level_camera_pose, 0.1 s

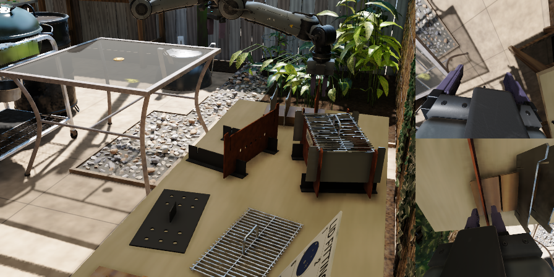R 410 539 1648, 0 100 0, -97 0 26, 29. L 41 445 2262, 0 100 0, 50 0 -87, 94. Base. Camera 661, 0 40 91, 100 0 0
R603635662500600500403500526029 L510611816500600500550500413094 B500500500

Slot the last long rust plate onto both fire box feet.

R603639662500600500403500526029
